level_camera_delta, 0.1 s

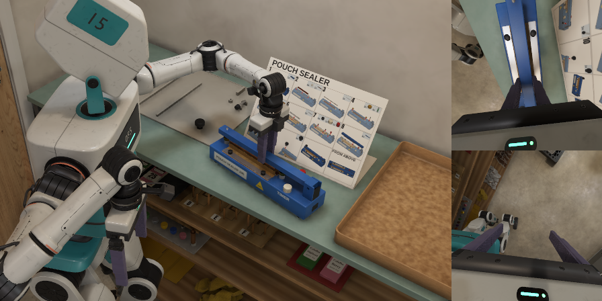R -173 985 839, 0 100 0, -18 0 -98, 128. L 160 1145 1382, 0 100 0, 69 0 72, 30. Base. Camera 1250, 2 63 77, 100 -3 0

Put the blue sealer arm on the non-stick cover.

R500500500 L502499498500500500488 B500500500
